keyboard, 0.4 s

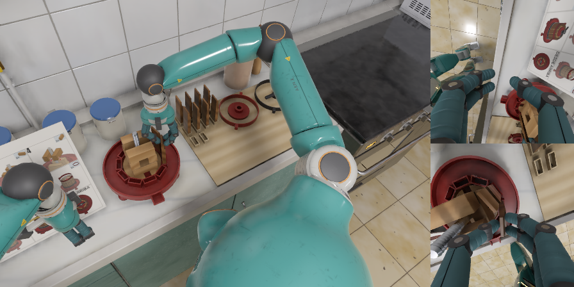R -113 745 546, 2 100 0, 99 -2 17, 7, tips 0 -12 146, 12 12 147, -12 12 147. L -269 702 261, 4 100 8, -64 -4 77, 22, tips 0 20 145, 12 -19 147, -12 -19 146. Base. Camera 924, 5 81 58, 100 -6 0

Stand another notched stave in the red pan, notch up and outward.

R> r2 z4 thumb 0 -1 0
